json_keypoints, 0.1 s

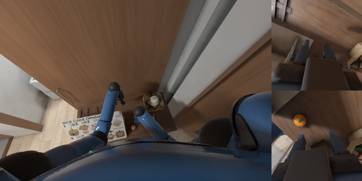R 328 -66 108, 5 2 -100, 94 -34 4, 64. L 480 70 182, 0 0 -100, 30 -95 0, 40. Base. Camera 98 -11 956, 52 -8 -85, -16 -99 0
{"right": {"points": [322.0, -68.2, 227.6, 288.8, -51.7, 106.0, 367.7, -80.4, 109.6]}, "left": {"points": [479.7, 70.8, 302.0, 488.9, 41.8, 182.1, 471.0, 99.1, 181.8]}, "base": [0.0, 0.0, 0.000]}

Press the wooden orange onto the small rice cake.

{"right": {"points": [302.3, -38.9, 206.5, 264.2, -27.6, 85.7, 345.7, -48.0, 87.3]}, "left": {"points": [479.9, 70.9, 301.8, 489.0, 41.8, 182.0, 471.2, 99.1, 181.7]}, "base": [0.1, 0.1, 0.000]}
